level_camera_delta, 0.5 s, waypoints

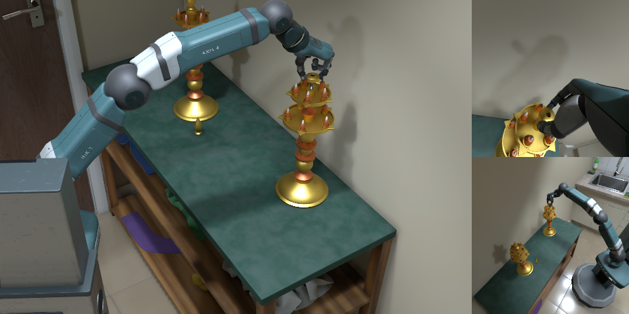R 194 861 1333, -2 98 21, 99 0 14, 16, tips 15 25 124, 15 67 125, 7 45 62. Base. Camera 1253, 0 65 76, 100 0 0

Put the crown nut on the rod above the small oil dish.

R500512500500500500485t501518495i503483495m500500501 B500500500
